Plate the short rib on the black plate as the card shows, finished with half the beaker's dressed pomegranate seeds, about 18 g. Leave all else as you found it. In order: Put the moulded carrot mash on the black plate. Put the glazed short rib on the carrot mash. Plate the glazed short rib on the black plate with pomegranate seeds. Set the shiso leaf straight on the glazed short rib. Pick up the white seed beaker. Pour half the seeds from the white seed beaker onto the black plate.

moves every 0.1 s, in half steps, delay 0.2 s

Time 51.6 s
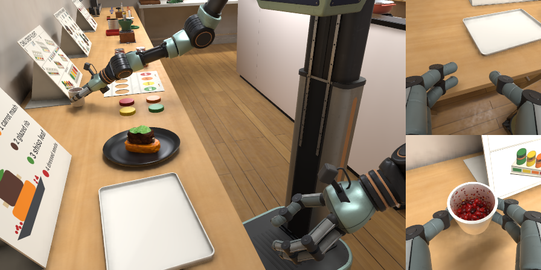C528 R373617554416553511513500599048t500467645i512532647m488532646e495560564 L530606352418558506507500600046t500532646i512469646m488470646e638538389

R533444467506478500500
R536462454509470504500
R539476443509462504500
R542490436511456503500
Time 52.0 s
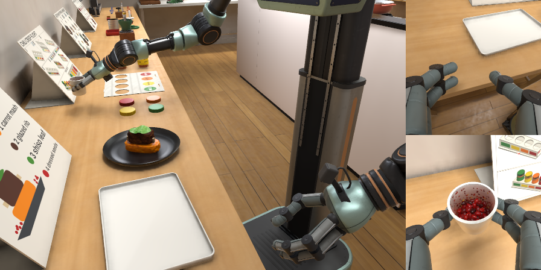C528 R379604548415552503501496600048t500467645i512532647m488532646e501560574 L531606352418558506507500600046t500532646i512469646m488470646e638538389

R543494432514452505500
R545498431514450505500
R543498432514450505500
R539498435514450505500
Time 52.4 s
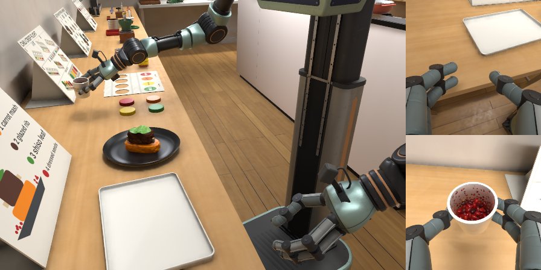C528 R388602533416550479468486594048t500467645i512532647m488532646e507560580 L531606352418558506507500600046t500532646i512469646m488470646e638539390

R539496435513448503500
R538498437513450503500
R538496437514450505500
R538496437512450505500
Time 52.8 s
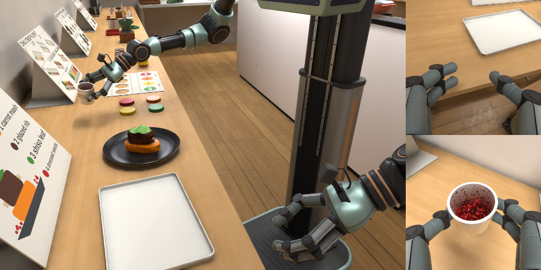C528 R397602518427552455437476574048t500467645i512532647m488532646e509560581 L531606352418558506507500600046t500532646i512469646m488470646e638539390

R539496435513448503500
R539496433513448503500
R537496433514450505500
R538496431514450505500
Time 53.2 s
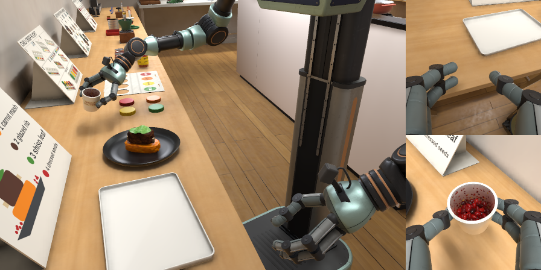C528 R406602503447555436415467542048t500467645i512532647m488532646e508561578 L531606352418558506507500600046t500532646i512469646m488470646e638539390

R540496430514450505500
R541500432514450507500
R537504439515454509500
R529506450514458513500
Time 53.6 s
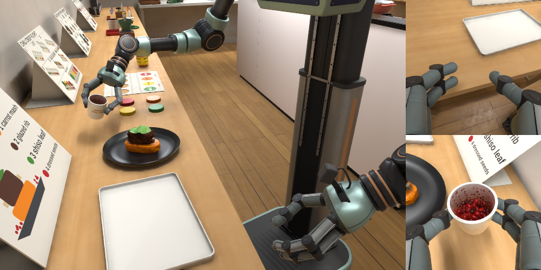C528 R415602487471561426408461504048t500467645i512532647m488532646e504564567 L531606352419558506507500600046t500532646i512469646m488470646e638539390

R522512464511462518500
R515516476509468520500
R510518483507470521500
R508518492506472523500
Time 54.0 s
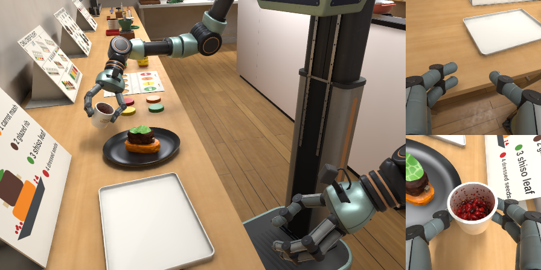C528 R421605476487566426417452472048t500467645i512532647m488532646e501565556 L531606352419558506507500600046t500532646i512469646m488470646e638538389

R505520497506474525500
R503516497503474528500
R503510495501474531500
R504506493498472533500
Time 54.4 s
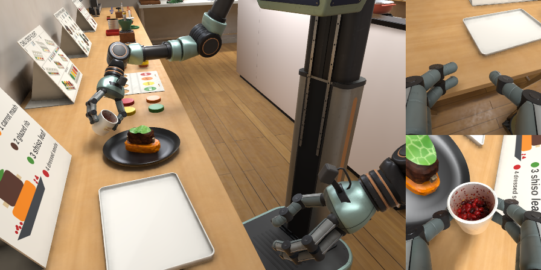C528 R422610474490567427435440454048t500467645i512532647m488532646e500566551 L531606352419558506507500600046t500532646i512469646m488470646e638538389

R504502493495472536500
R505500495495472536500
R505498497496474532500
R505496497495480528500
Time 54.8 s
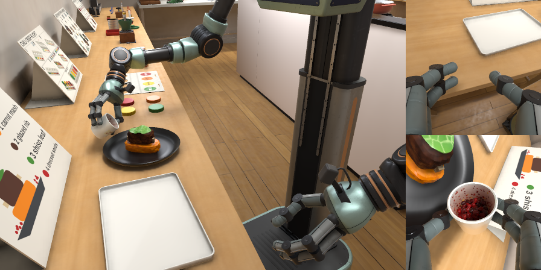C528 R423611472489563423460427445048t500467645i512532647m488532646e501566551 L531606352419558506507500600046t500532646i512469646m488470646e638538389

R506496499495484522500
R504496499496488516500
R502496501496494509500
hold
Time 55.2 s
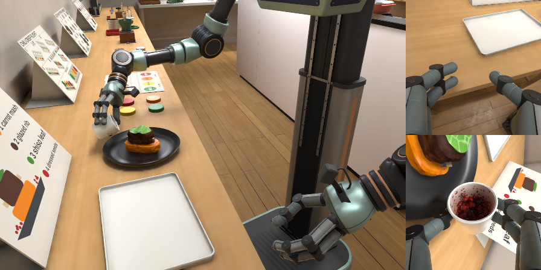C528 R424611471489558419487419443048t500467645i512532647m488532646e502567551 L531606352418558506507500600046t500532646i512469646m488470646e638538389

R500498502500498502500
hold
hold
hold
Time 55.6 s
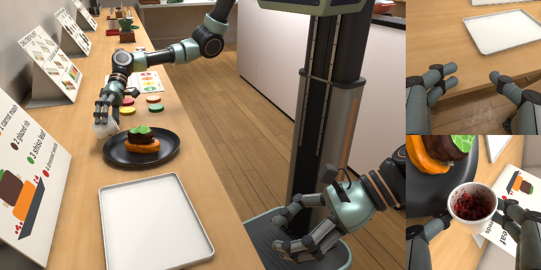C528 R424611471489557419491418444048t500467645i512532647m488532646e502567551 L531606352418558506507500600046t500532646i512469646m488470646e638538389

hold
hold
R504498507497502505500
R507498513496506509500
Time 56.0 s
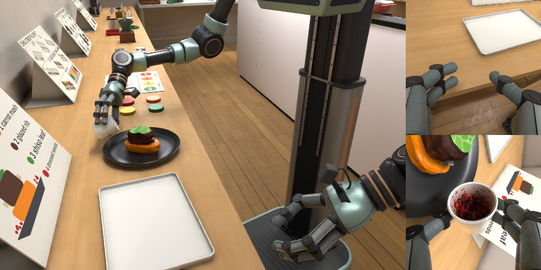C528 R424611470489557419491418444048t500467645i512532647m488532646e502567551 L531606352418558506507500600046t500532646i512469646m488470646e638538389

R511498520496508516500
R512496524493510520500
R515496527492512525500
R516498531492514527500
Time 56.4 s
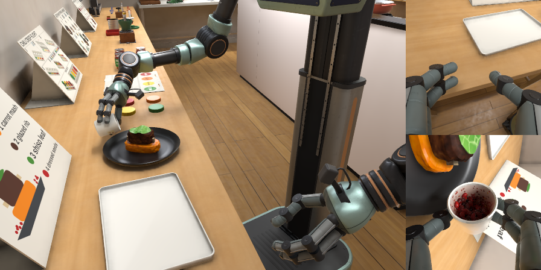C528 R425611473482554418495416446048t500467645i512532647m488532646e506568555 L530606352418558506507500600046t500532646i512469646m488470646e638538389

R515498527494514524500
R514498521495512520500
R512498516496508516500
R509498512497504513500
